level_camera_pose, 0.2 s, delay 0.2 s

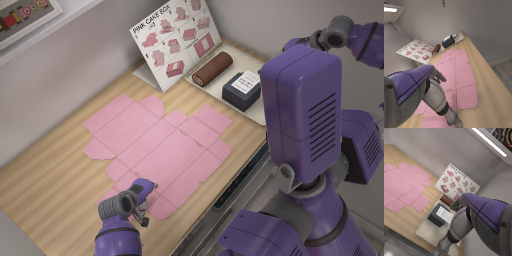R 308 872 889, 0 100 0, -78 0 63, 72, tips 15 -12 123, 15 105 124, 6 44 75, -10 40 66. L -164 1092 522, 4 99 10, -36 11 -93, 71, tips 15 12 123, 15 -104 124, 6 -44 74, -10 -40 66. Base. Camera 1178, -2 80 60, 100 2 0
R577718472500600500422500563072t500500500i500500500m500500500r500500500 L459773381504599510464511407071t500500500i500500500m500500500r500500500 B500500500

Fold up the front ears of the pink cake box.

R574722471499600500418499558053t500512501i500482498 L459774381504599510464511407055t500488501i500513500
